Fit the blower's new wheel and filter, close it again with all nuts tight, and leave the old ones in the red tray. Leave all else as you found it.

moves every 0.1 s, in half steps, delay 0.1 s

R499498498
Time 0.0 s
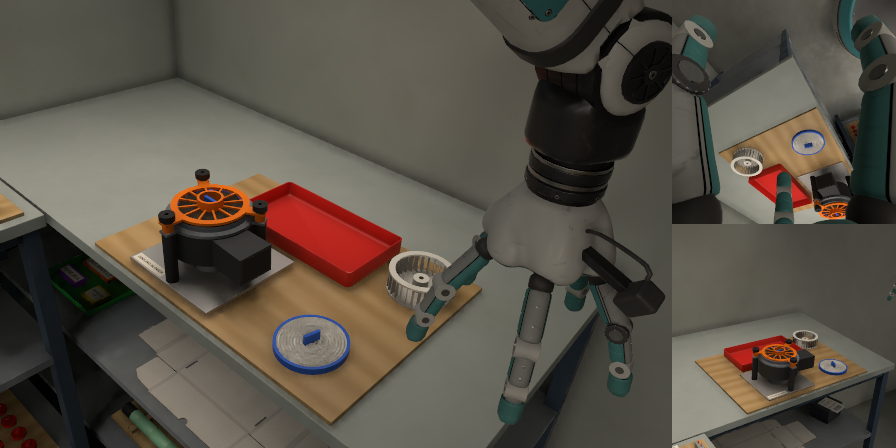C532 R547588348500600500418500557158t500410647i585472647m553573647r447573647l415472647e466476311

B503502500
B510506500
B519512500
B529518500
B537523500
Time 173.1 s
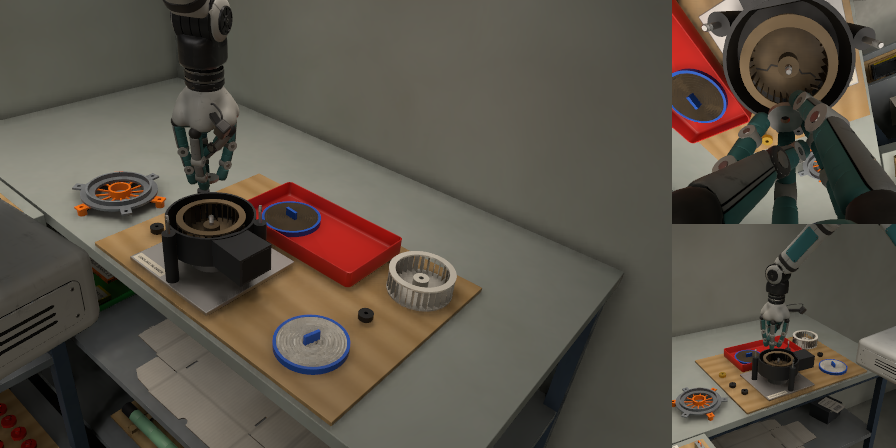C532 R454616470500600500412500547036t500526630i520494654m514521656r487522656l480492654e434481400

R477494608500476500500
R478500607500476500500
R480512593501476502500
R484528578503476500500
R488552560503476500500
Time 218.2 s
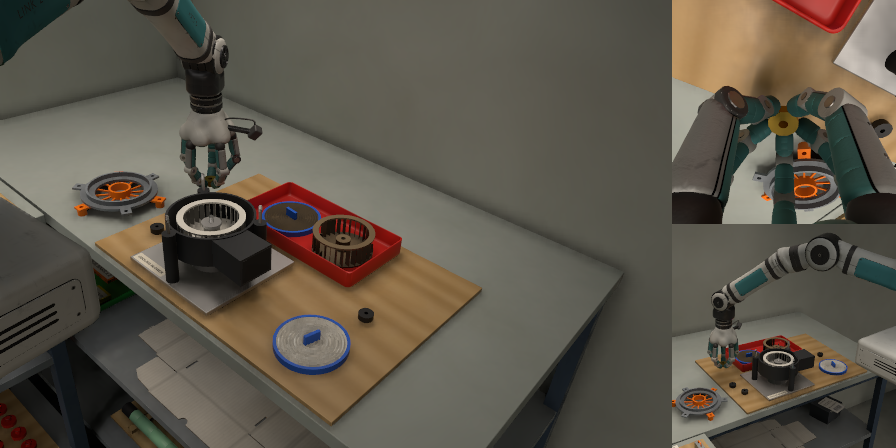C532 R445641512500600500407500463022t500481646i518494645m511515646r489516647l482494646e432526427

R507394472500478500500i492504496m495493496r506489494l509503495
R509408463498472501500t500509496i491504495m495492495r507488493l511503494
R510432447498470501500t500510495i489505494m494490494r508487492l512504493
R514454432500470500500i488505494m493490494l513504493
R518474411500470500500r508486492
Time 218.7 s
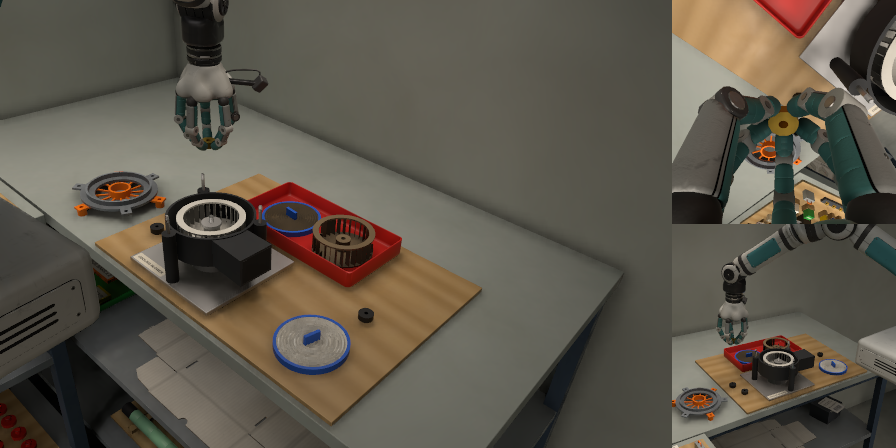C532 R448617500500600501420500441022t500481646i518494645m511515646r489516646l482494646e432498415

R521486396500470500500t500507497i493503497m496494497r505490495l508502496
R523496385497470500500i493503496r505490494
R524500383497470500500
R521506396500472500500t500507496
R518512411500472500500
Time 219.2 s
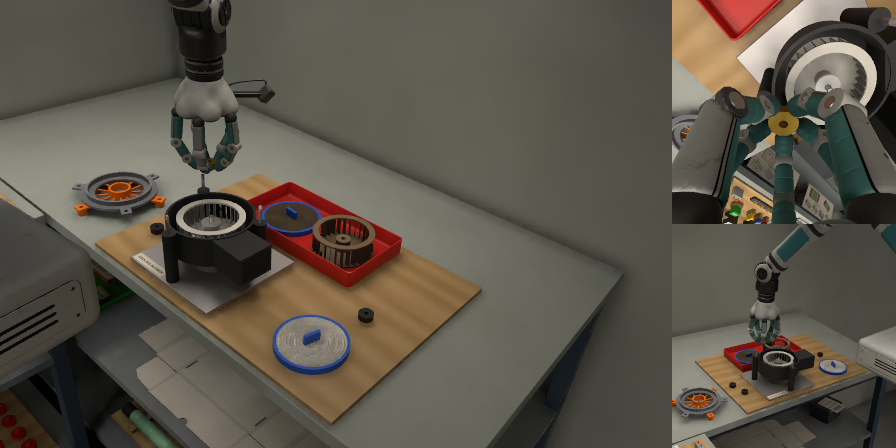C532 R453616474500600500437500422022t500481646i518494646m511515646r488516646l482494646e434484403

R513520435498476501500
R509526458498484501500
R504518482499492498500
hold
hold
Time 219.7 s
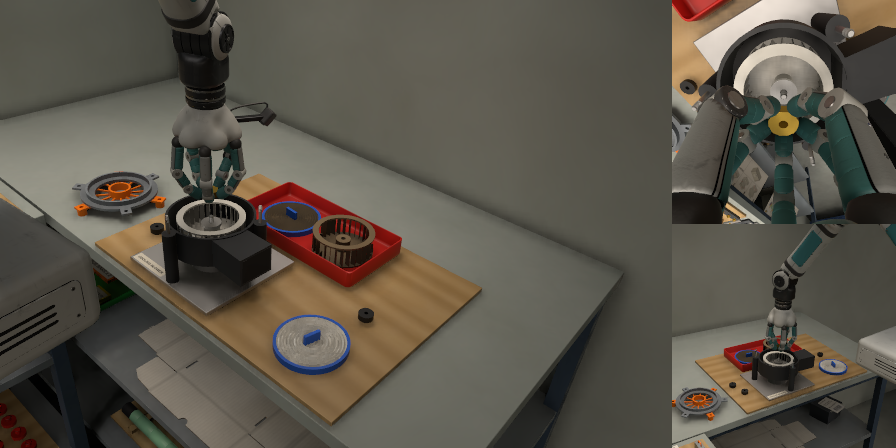C532 R455621462500600500450500413022t500481646i518494646m511515646r488516646l482494646e436480399

hold
R500512497
R500526497
R500532497
R500526497
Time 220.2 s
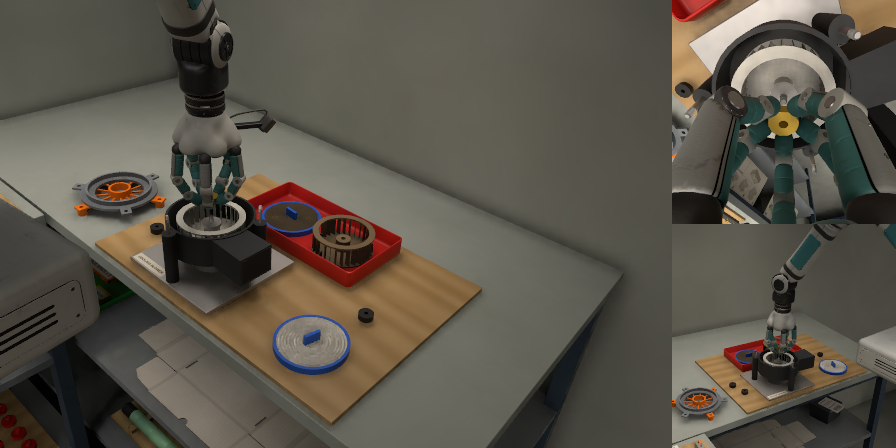C532 R455625462500600500450500413022t500481646i518494646m511515646r488516646l482494646e436482401

R499514496
hold
R500498497
hold
hold
R500502497
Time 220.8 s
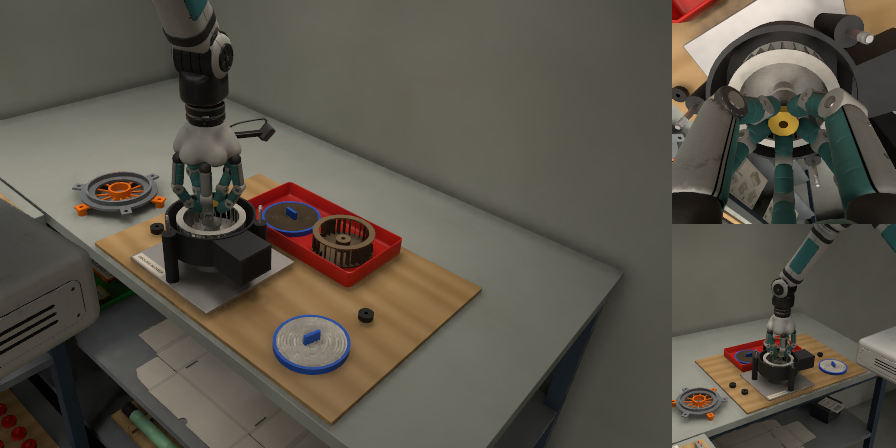C532 R455628462500600500450500413022t500481646i518494646m511515646r488516646l482494646e437484403

R500506497
R500508497
R500506497
R500504497
R500504497
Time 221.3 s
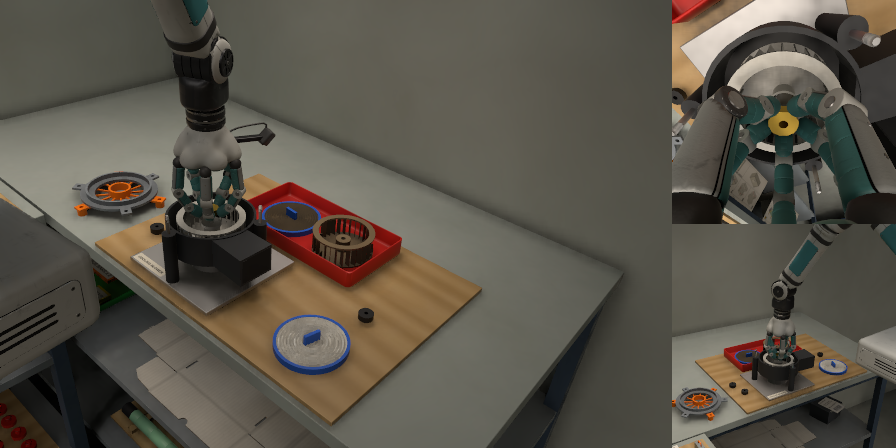C532 R455631462500600500450500413022t500481646i518494646m511515646r488516646l482494646e437485404

R500504497
R500504497
R500506497
R500508497
hold
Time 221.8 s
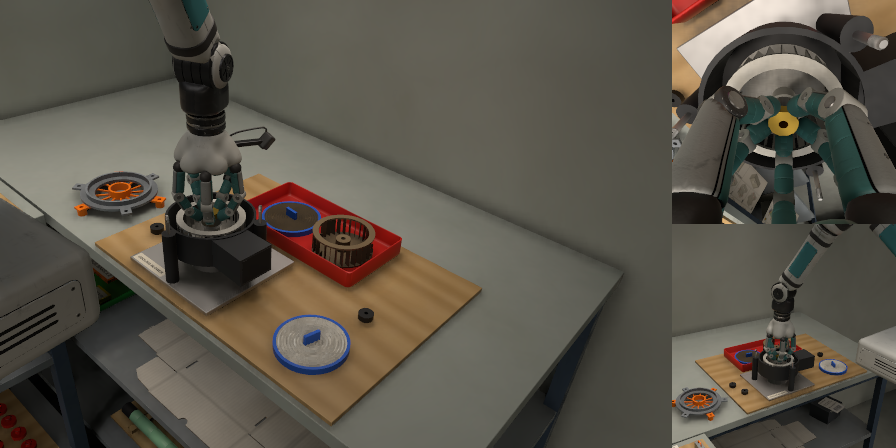C532 R455632462500600500450500413022t500481646i518494646m511515646r488516646l482494646e438486405

R500500497
Rt500508496i491504496m495492496r506489494l510504495
Ri492504496m496493496r505489494l509503495
Rt500509495i491505495m495492495r506488493l511504494
Rt500510495i489505494m494491494r507487492l512504493
R500500497501508502500m494490494r508486492l513504493
R500500497501544502500
R500500497500582500500
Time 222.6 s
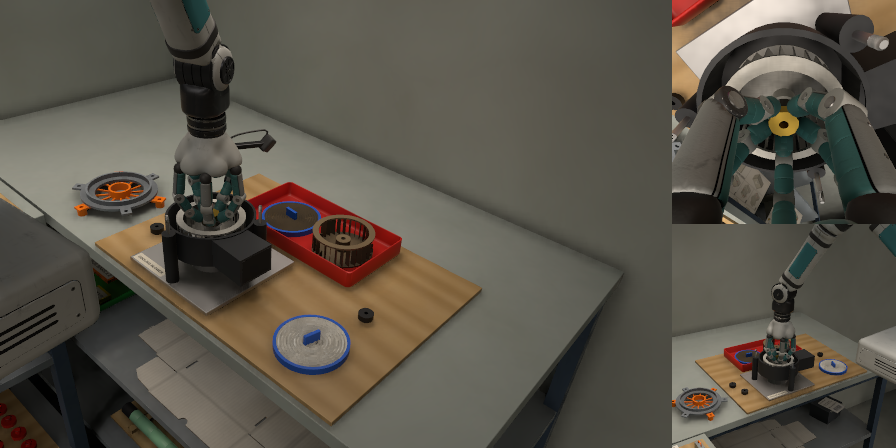C532 R455633462500600500439500421022t500481646i518494646m511515646r489516646l482495645e438487405

R500500497500600500500m493491494
R500500497500604500500
R500500497500606500500
R500500497500606500500
R500500497500606500500
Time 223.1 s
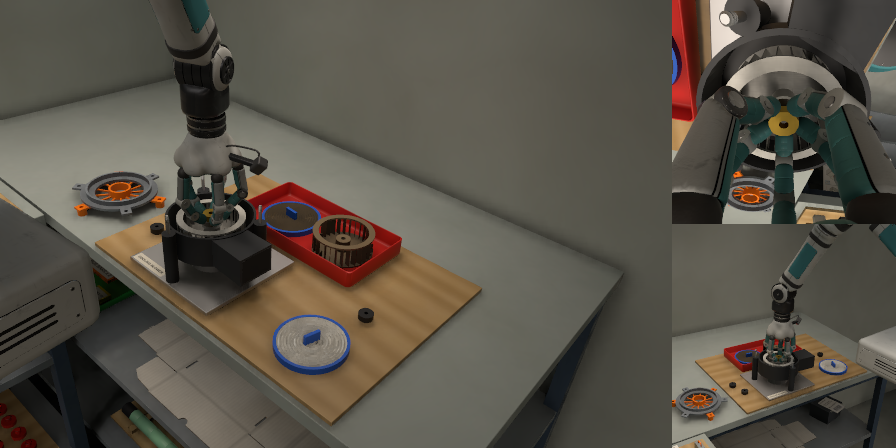C532 R455633462500600500400500495022t500481646i518494646m511515646r489516646l482495645e438487405

R500500497500604500500
R500500497500604500500
R500500497500606500500
R500500497500606500500
R500500497500604500500i489506493l513503493
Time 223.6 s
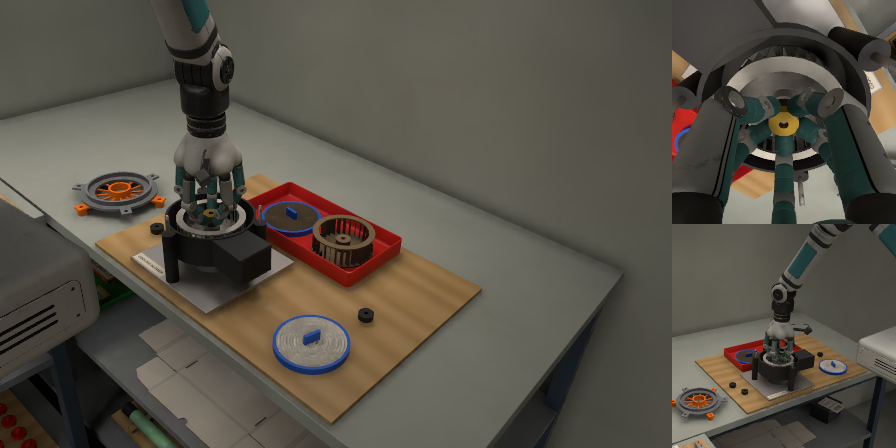C532 R455633462500600500440500580022t500481646i518494646m511515646r489516646l482495645e438487405

R500500497500604500500
R500500497500606500500
R500500497500606500500
R500500497502606499500
R500500497502604499500
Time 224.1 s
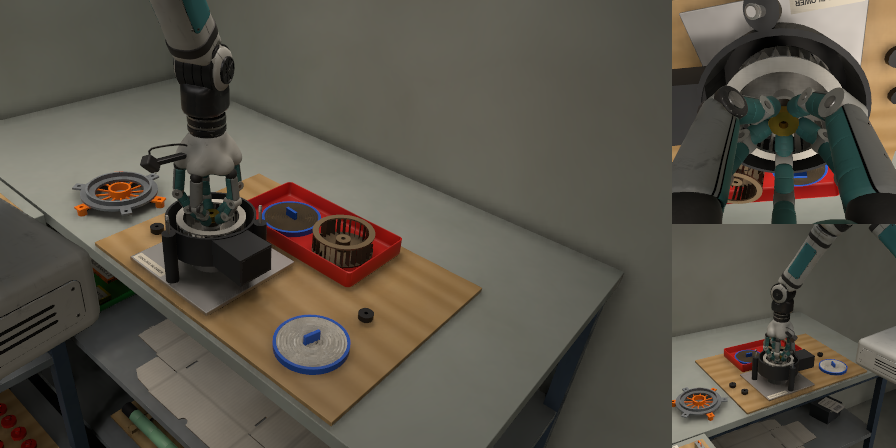C532 R455633462500600499532501595022t500481646i518494645m511515646r489516646l482494645e438487405

R500500497501604502500
R500500497501606502500
R499500496500606500500
R499500496500604500500
R500500497500604500500
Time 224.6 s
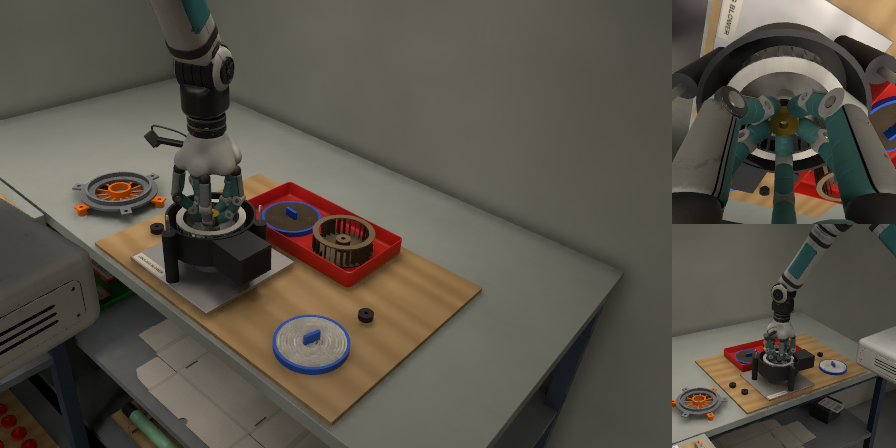C532 R455633462500600500599500517022t500481646i518494645m511515646r489516646l482495645e438487405

R500500497500606500500
R499500496500606500500
R499500496500604500500
R499500496502604499500
R499500496502606499500
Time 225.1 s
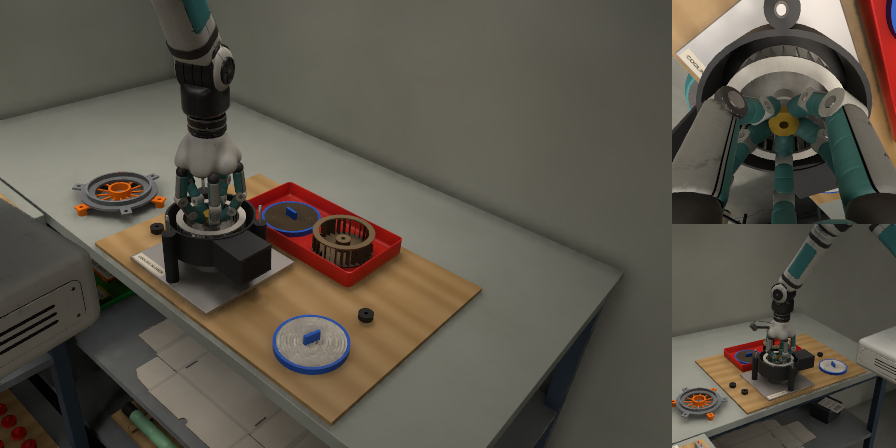C532 R455633462500600500569500428022t500481646i518494645m511515646r489516646l482494645e438487405

R499500496501606502500
R500500497501604502500
R500500497500594500500
R500500497500556500500
R500500497500520500500
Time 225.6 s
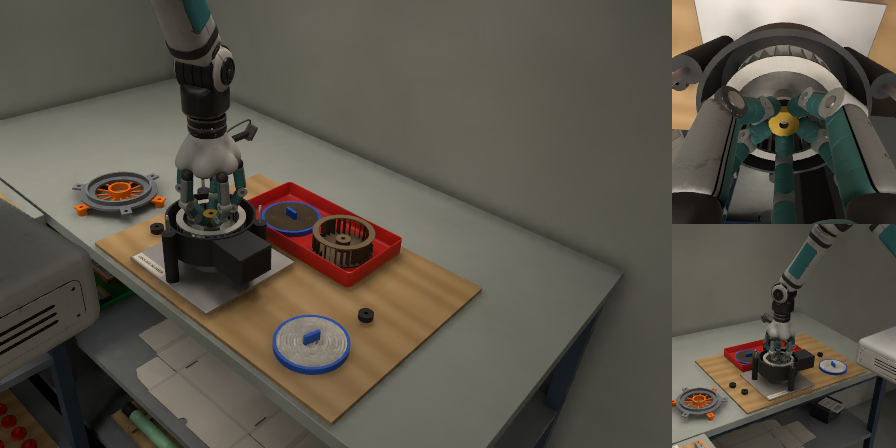C532 R455633462500600500496500400022t500481646i518494645m511515646r489516646l482495645e438487405

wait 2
Rt500507496i492504496m495494496r505490494l509502495
R499500496500498500500t500502499i498501499m499498499r502497499l503500499
Rt500499500i501500500m501500500r500501500l499500500
R500500497500490500500m500501500
R500500497500454500500t500499500m500501500r499501500l499500500
R500498497500416500500i501500500m500501500
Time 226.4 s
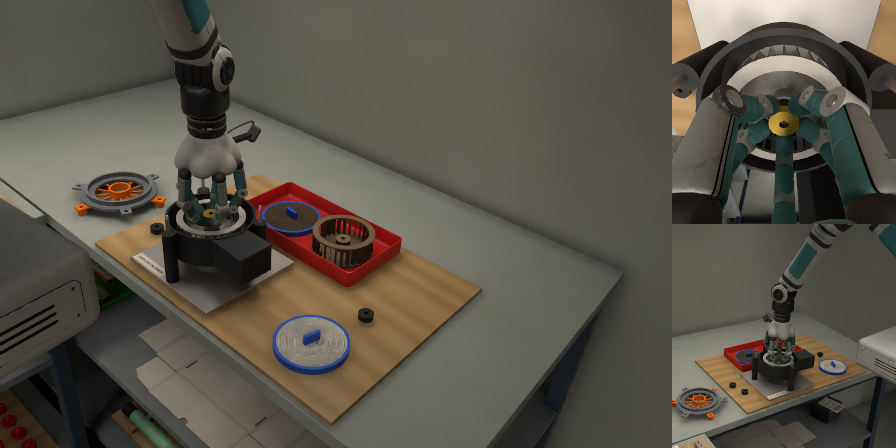C532 R455633462500600500499500400025t500479646i520494646m512516646r488517646l481494646e438487405

R500498497500398500500t500497500i503499500m502502500r498502500l497499500
R500498497500396500500t500497499i504498499m503502499l496499499
R500498497500396500500i502499500r498502500
R500496497501396502500t500499500m501502500r498502500l498500500
R500496497501396502500t500499501i501500501m501502501l499499501
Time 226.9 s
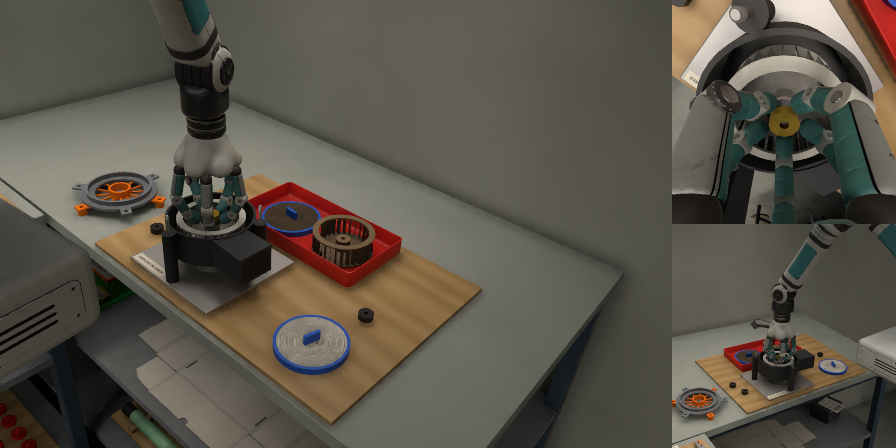C532 R455633462500600500574500433031t500476645i523493645m514519645r486519646l477493645e438487405

R500498497500396500500t500499501i501500501l499499501
R500498497500396500500t500499501l499499501
R500498497500396500500i501500500
R502498499500396500500t500499500
R500498497500396500500
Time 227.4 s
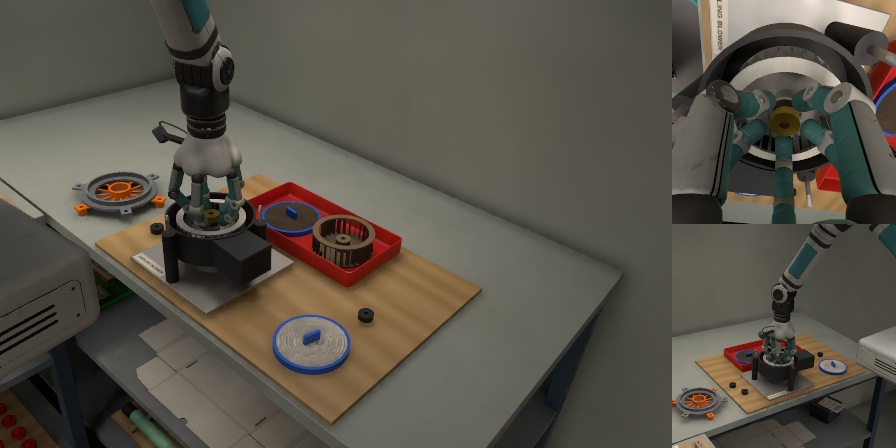C532 R455633462500600500597500523035t500475647i524492646m515520646r485521646l476492646e438487405

R500498497500396500500
R500498497500396500500
R500498497500396500500
R500498497500396500500
R500498497500396500500
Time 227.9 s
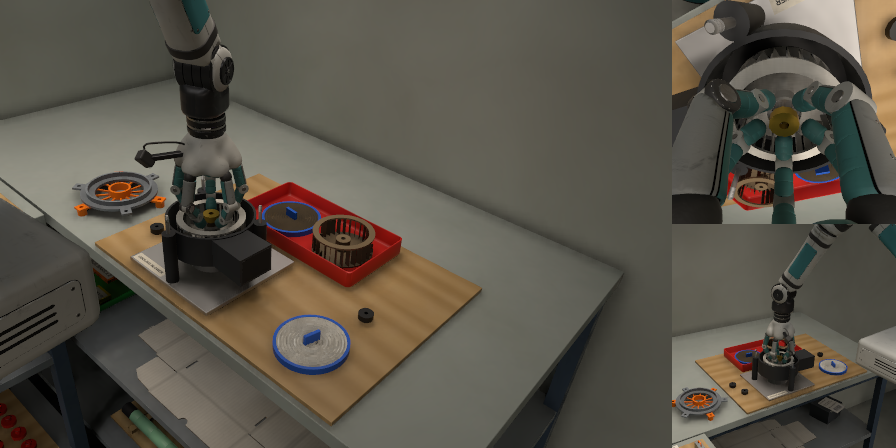C532 R455633462500600500535500594035t500474646i524492646m515520646r485521646l476492646e438487405

R500498497500396500500
R500498497500396500500
R500498497500396500500
R500498497500396500500
R500498497500396500500
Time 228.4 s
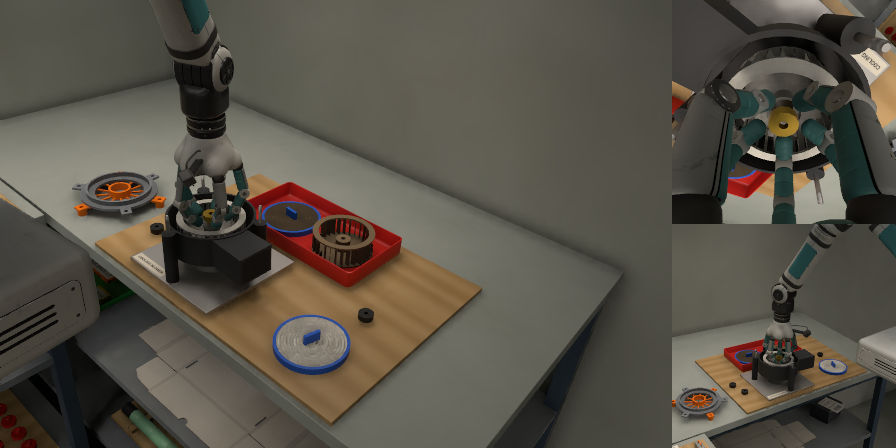C532 R455633462500600500435500576035t500474646i524492646m515520646r485521646l476492646e438487405

R500498497500396500500
R500498497500396500500
R500498497500396500500
R500498497500396500500
R500496497500396500500
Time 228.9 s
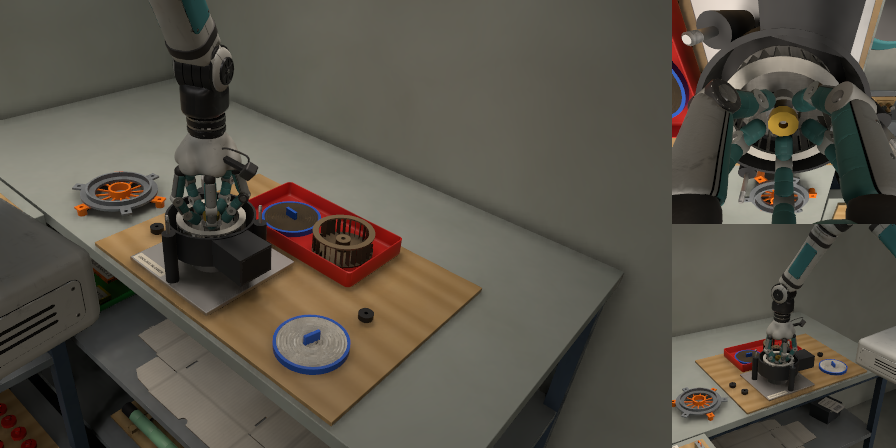C532 R455633462500600500400500498035t500474646i524492646m515520646r485521646l476492646e438487405

R500496497500396500500
R500498497500396500500
R500498497500406500500
R500498497501444502500
R500498497501480502500
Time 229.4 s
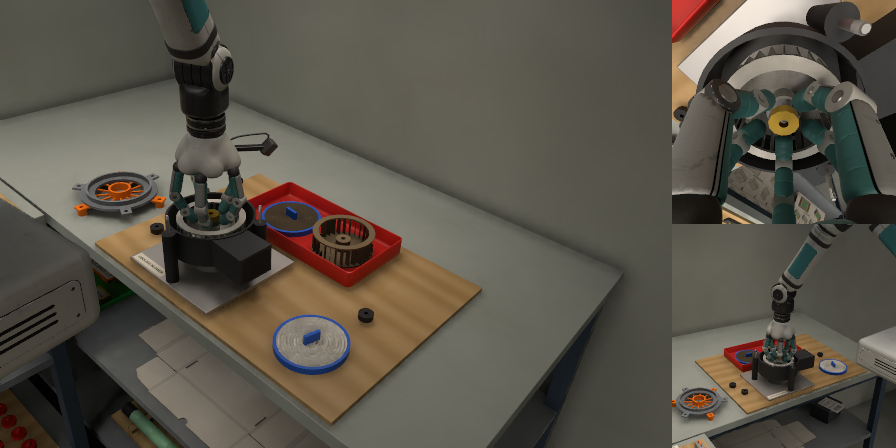C532 R455633462500600500443500418035t500474646i524492646m515520646r485521646l476492646e438487405

hold
hold
R500498497500502500500t500502500i499500500m499499500r501499500l501501500
Rt500505500i496501500m498497500r503496500l504501500
R500498497500502500500
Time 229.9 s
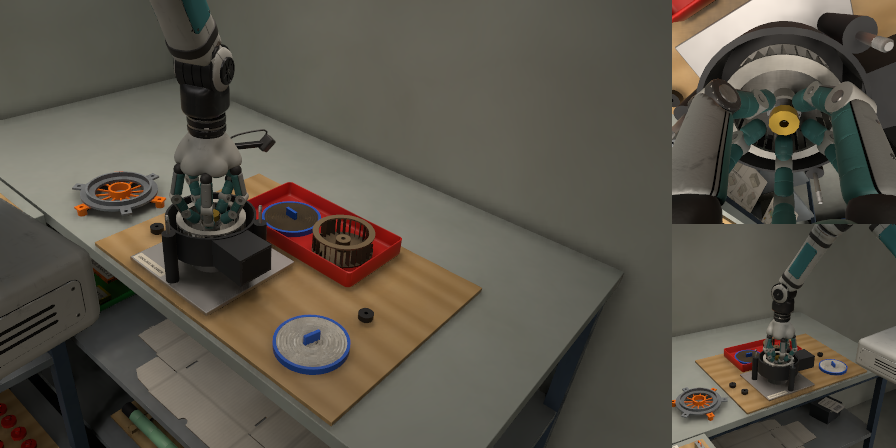C532 R455633462500600500450500413035t500474646i524492646m515520646r485520646l476492646e438487405

R500498497500504500500t500505500i496501500m497497500r503496500l504501500
R500498497502516499500t500505500i496501500m497497500r503496500l504502500
R500498497502534499500t500501500i496501500m497496500l504502500
R500498497500566500500t500502499i499500499m499498499r501498499l502501499
R500498497500592500500t500506496i493502496m496493495r504493495l506502496
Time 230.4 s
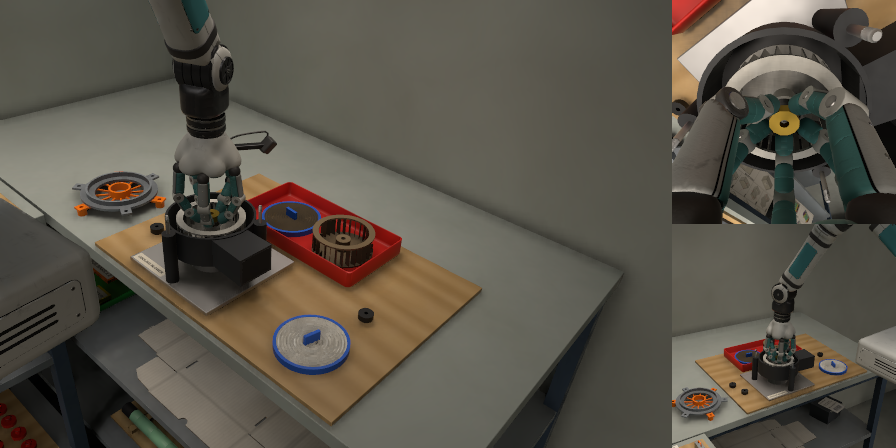C532 R455633462500600500439500421024t500480647i519493647m512517647r489516647l481494647e438487405

R500500497500604500500t500511494i488505493m493490492r507489492l512503493
R500498497500606500500t500512494i487505493m492488492r508488492l513503493
R502496496500608500500
R500496497500608500500m493489494
R499496496500606500500r507488493
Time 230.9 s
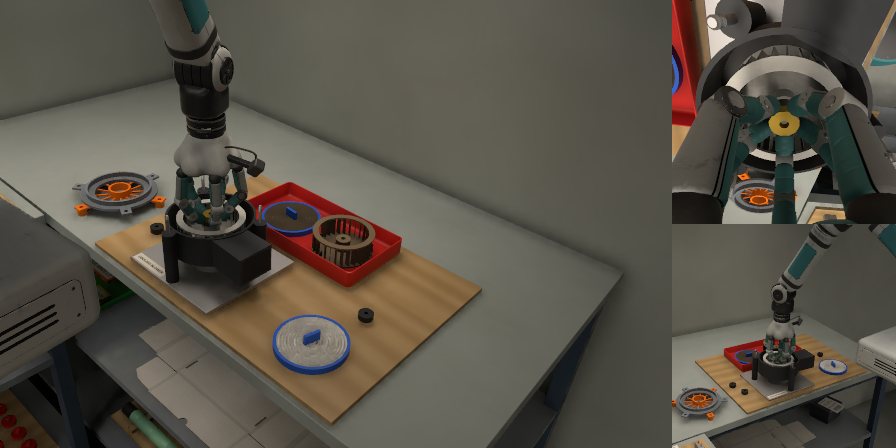C532 R455633462500600500400500502022t500481646i518494645m511516645r490515646l483494645e438487405

R499496496500606500500
R499496496500608500500
R499496496501608502500
R499496496501606502500
R499496496500606500500
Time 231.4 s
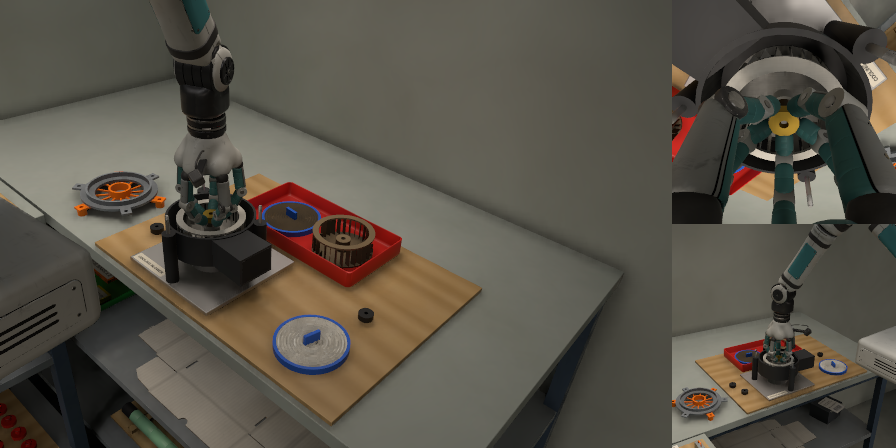C532 R455633462500600500448500585022t500481646i518494645m511516646r489515646l482494645e438487405

R499498496500606500500
R499498496500608500500
R499496496500608500500
R500496497500606500500m494487493l511504494
R500498497500606500500
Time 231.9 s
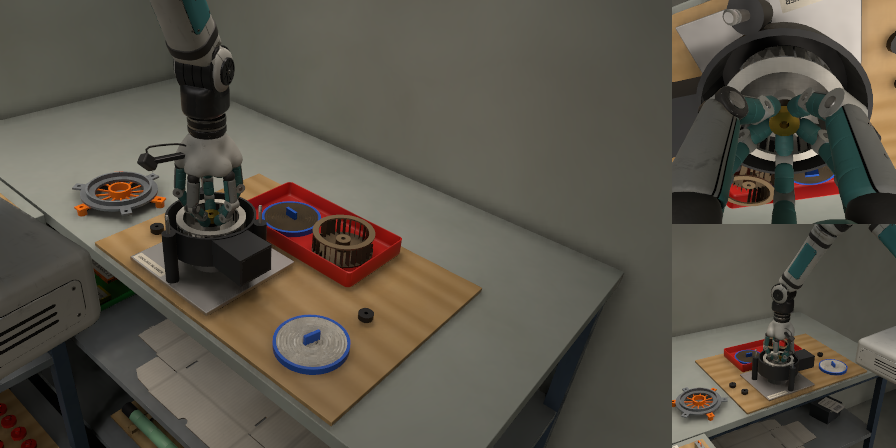C532 R456633462500600500552500585022t500481646i518494645m511516646r489515646l482494645e438487405

R499496498500608500500
R499496498500608500500
R500498497503606500500r506487492l511503494
R500496497503606500500
R500496497500606500500
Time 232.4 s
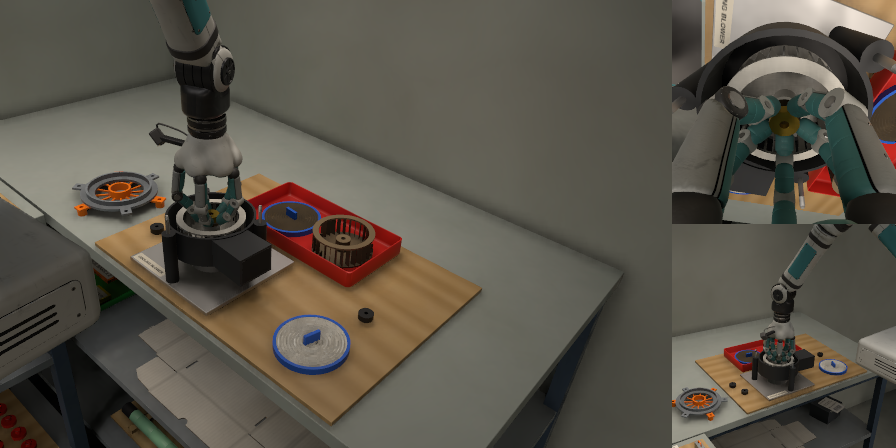C532 R455633462500600500599500513022t500481646i518494645m511516646r490515646l482495645e438487405

R499498498500608500500
R499498498500608500500
R500496497500606500500
R500496497500606500500
R500498497500606500500
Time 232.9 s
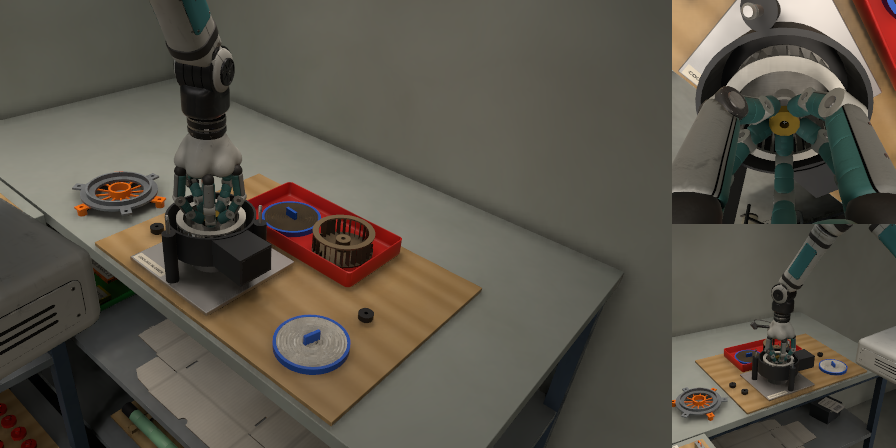C532 R455633462500600500564500424022t500481646i518494645m511516646r489515646l482494645e438487405

R500498497500608500500
R500496497502588499500
R500496497502544499500
R500498497500512500500
hold
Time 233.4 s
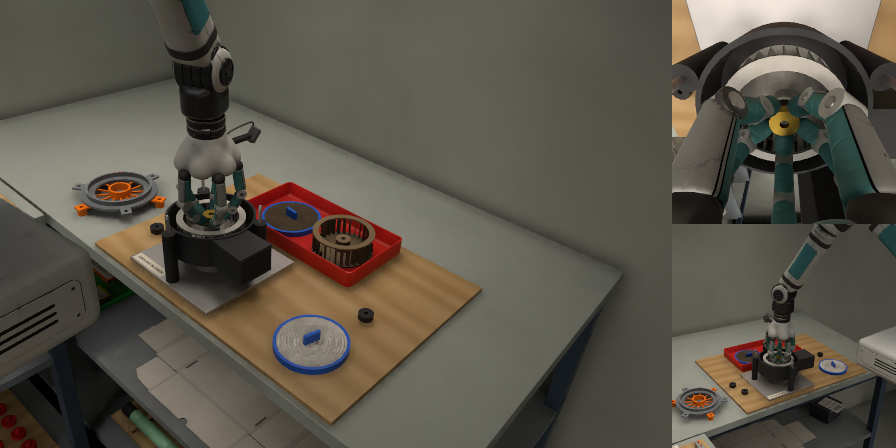C532 R455633462500600500491500400022t500481646i518494646m511516646r489515646l483494645e438487405

hold
Rt500506497i493502496m497493496r503493496l506502497
Rt500501500i499500500m500499500r500499500l501500500
R500496497500498500500t500499500i501500500m500501500r500501500l499500500
R500498497500490500500
R500498497500456500500t500499499i501500499m501500499r500500499l499500499
R500498497500418500500m501500500r499501500
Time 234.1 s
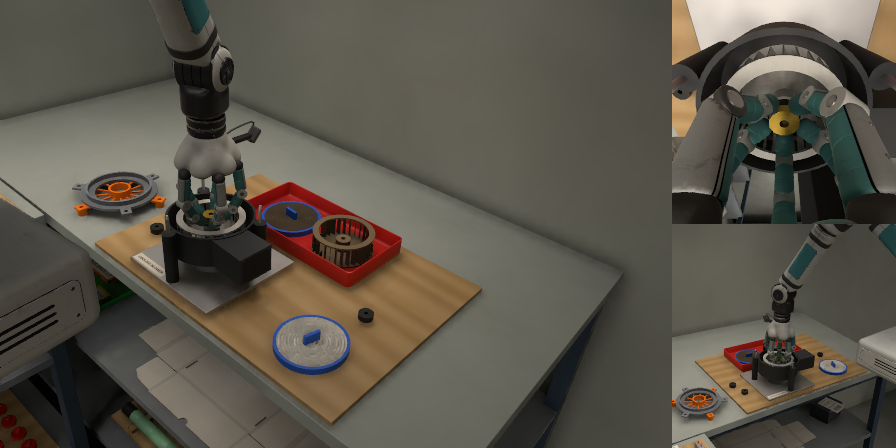C532 R455633462500600500493500400025t500479647i520494646m511517646r489516646l481494646e438487405

R500498497500400500500t500496500i504498500m503503500r497503500l496499500
R500498497501396502500r497504500
R500498497501394502500m502502500r498503500l498499500
R500498497500396500500m501501500l499499500
R500498497500396500500t500499500m501501500l499500500
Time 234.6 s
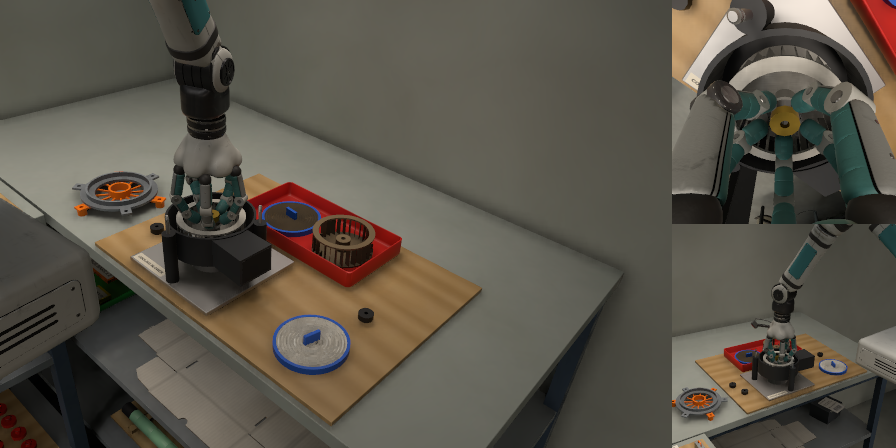C532 R455633462500600500579500439033t500475646i524492646m514520646r486520646l477493645e438487405

R500498497500396500500l498500501
R500498497500396500500r499501500
R500498497500394500500i501500501
R500498497500394500500
R500498497500396500500
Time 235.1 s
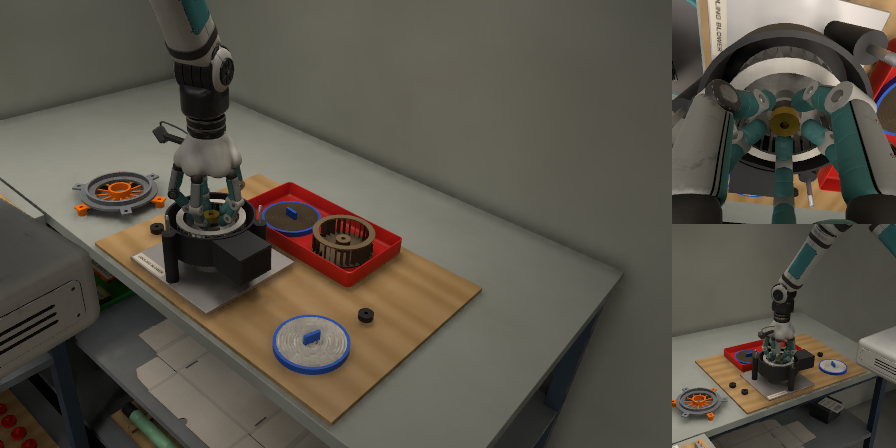C532 R455633462500600500598500522035t500474646i524492646m515521646r485521646l476492646e438487405

R500498497500396500500
R500498497500396500500
R500498497500396500500
R500498497500396500500
R502498499500396500500
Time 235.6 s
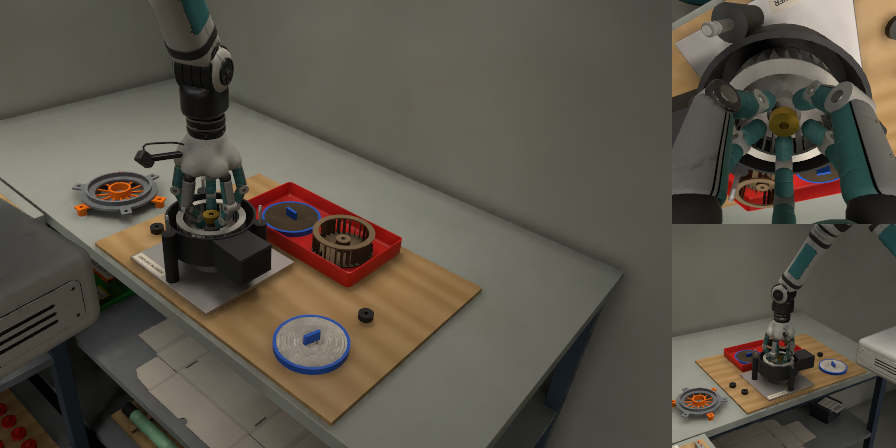C532 R455633462500600500527500596036t500474646i525492647m515521646r485521646l476492646e438487405

R502498499500396500500
R500498497500396500500
R500498497500394500500
R500496497500394500500
R500498497500396500500
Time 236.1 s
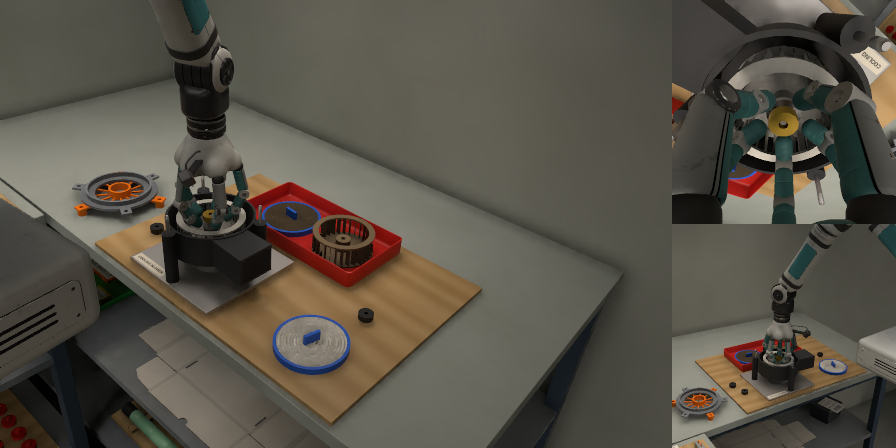C532 R455633462500600500435500576036t500474646i525492647m515521646r485521646l476492646e438487405

R500498497500396500500
R500498497500396500500
R500498497500396500500
R500498497500396500500
R500498497500396500500
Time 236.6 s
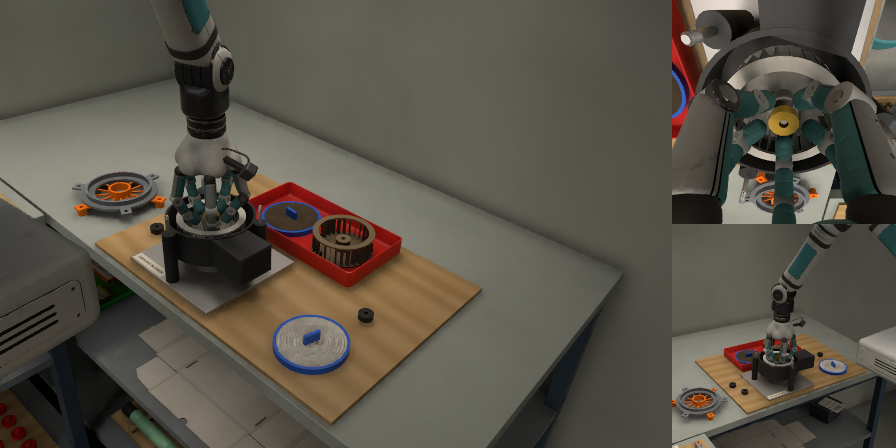C532 R455633462500600500401500489036t500474646i525492647m515521646r485521646l476492646e438487405

R500498497500396500500
R500498497500396500500
R500498497501404502500
R500498497501442502500
hold
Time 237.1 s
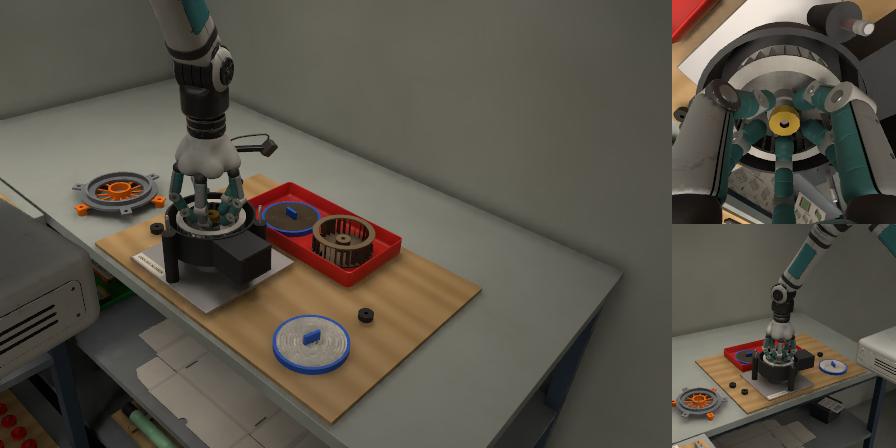C532 R455633462500600500443500418036t500474646i525492647m515521646r485521646l476492646e438487405

hold
Rr500501500
Rt500504500i496501499m498497500r502498500l503501500
Rt500505500i495502499r504495500l504501500
Rt500505500i495502500m498496500r505493500l504501500
R500498497500504500500t500505500i496501500m498496500r502497500l505501500
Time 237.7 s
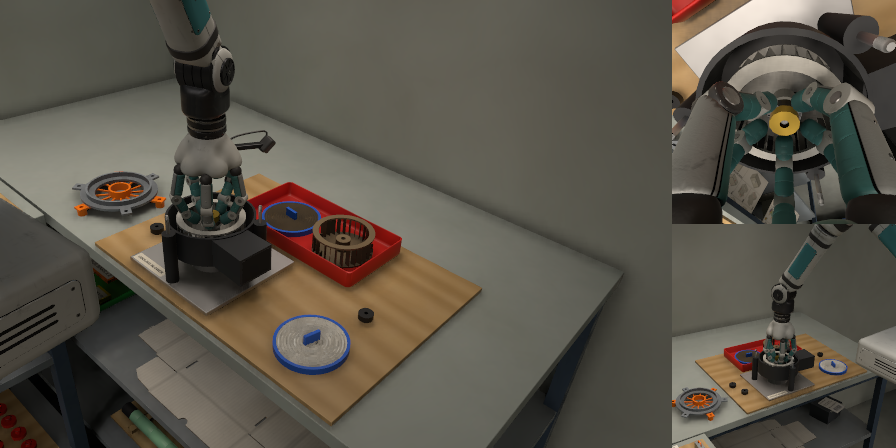C532 R455633462500600500450500414031t500477646i522493646m514519646r486519646l478493646e438487405

R500498497500516500500t500504500i496501500m498496500r502497500l504501500
R500498497500534500500t500501500i499500500m498498500r500499500l502501500
R500498497500566500500t500504498i494502497m496496497r504494497l505502497
R500498497500592500500t500508496i488504494m493492494r507490494l511503494
R500498497500604500500t500511494i485506492m490489492r509487492l515503492
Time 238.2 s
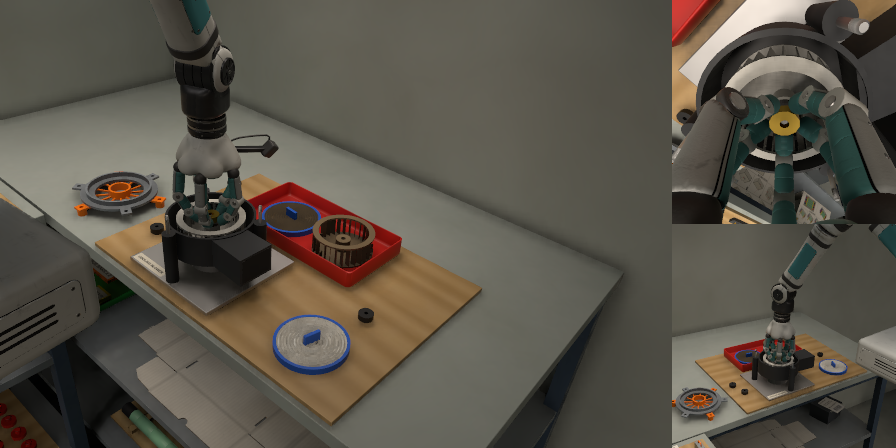C532 R455633462500600500428500431023t500480647i520493647m513516647r489516647l481495647e438487405

R500498497500606500500i486505492r508488492l514503492
R499496496500606500500
R499496496500608500500
R500496497500608500500m491491493r509490492
R500496497500606500500
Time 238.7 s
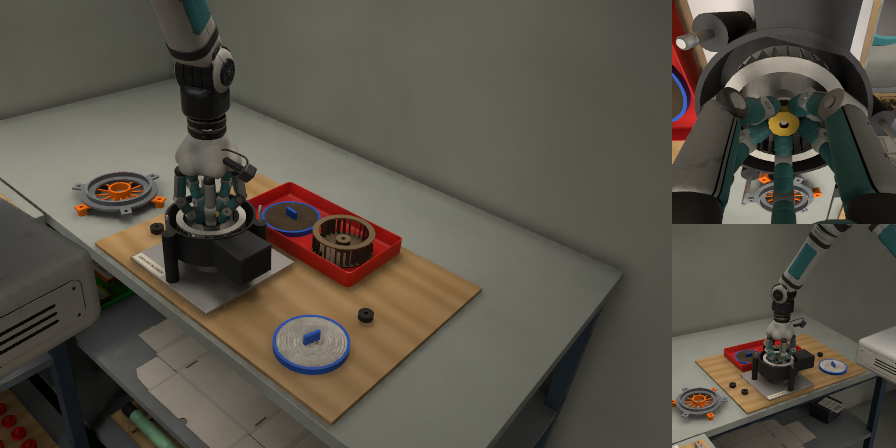C532 R455634462500600500405500532021t500481646i518494646m512515646r489514646l482495646e438487405

R499496496500606500500
R499496496500606500500
R500496497500608500500
R500496497500608500500r509489493l514502492
R499496496500606500500
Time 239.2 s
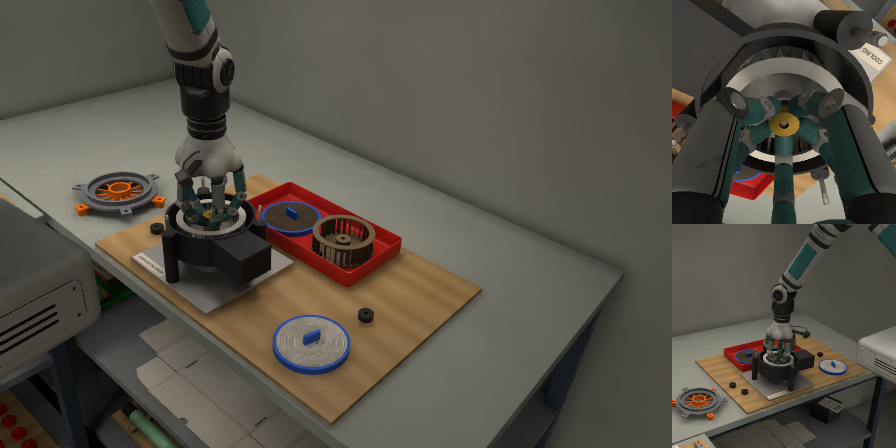C532 R456634462500600500475500597021t500482646i518494646m511515646r489515646l482495646e438487405

R499496496500606500500
R500496497500606500500
R500496497500606500500
R500496497500608500500
R500496497501608502500
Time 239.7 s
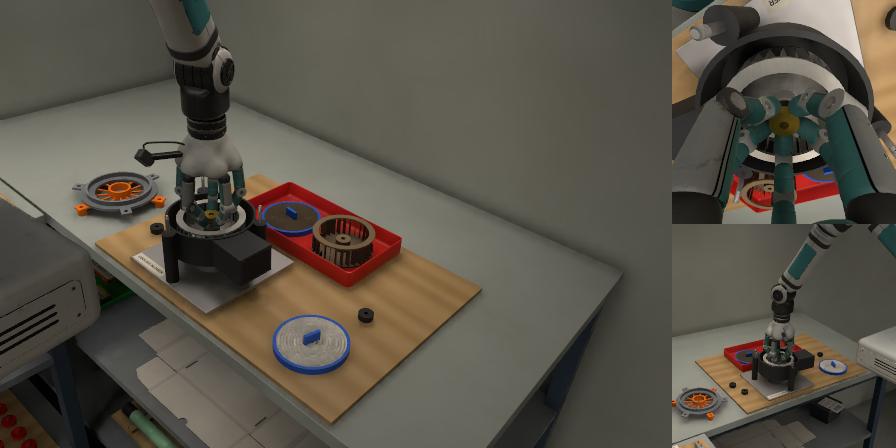C532 R455634462500600499567500574021t500482646i518495646m511515646r489515646l482495646e438488406

R500496497503606500500
R500496497502606499500i487503493l514501493
R499496498500606500500
R500496497500608500500
R500496497500608500500
